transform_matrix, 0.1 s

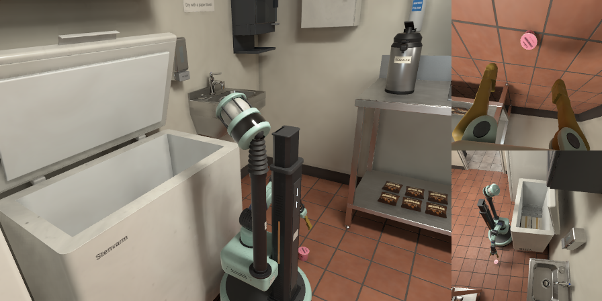R 0 -413 283, -5 -34 -94, 99 -15 0, 100. Camera -527 929 1356, 55 -73 -40, -81 -58 -6
matrix: 0.136 0.989 -0.050 0.000 0.931 -0.145 -0.336 -0.413 -0.340 0.000 -0.941 0.283; gripper: 0.100

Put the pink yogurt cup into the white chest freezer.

matrix: 0.136 0.989 -0.050 0.000 0.930 -0.145 -0.337 -0.414 -0.340 0.000 -0.940 0.264
